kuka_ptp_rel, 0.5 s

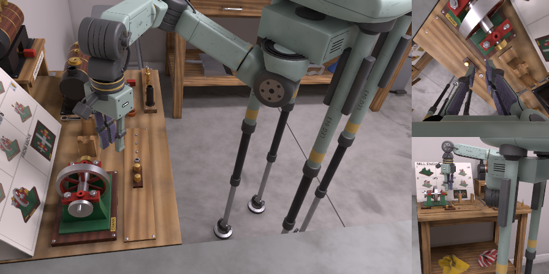R joints 69 110 -76 103 -68 98 23, 679 -105 138, 1 0 -100, 27 -96 0, 21. Torso joints 589. Base. Camera 955 425 666, -56 -51 -65, -73 68 9

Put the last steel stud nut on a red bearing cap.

PTP_REL {A1 9.99, A2 -6.14, A3 -1.56, A4 14.26, A5 -4.68, A6 -3.49, A7 -7.15}
